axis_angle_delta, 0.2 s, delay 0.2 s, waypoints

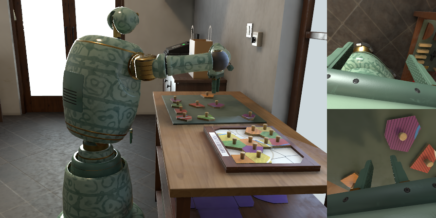R 591 -280 882, 0 -1 -100, -96 -26 1, 36. L 348 255 491, -1 0 -100, 65 -76 0, 110. Base. Camera -758 -1239 1243, 68 68 -28, 71 -70 2

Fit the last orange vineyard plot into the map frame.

right position: 4.0 5.4 -0.7; rotation: 0.02 -0.08 1.00 5.5
left position: 0.0 0.0 0.0; rotation: -0.26 -0.96 0.00 0.2
base: 0.0 0.0 0.1
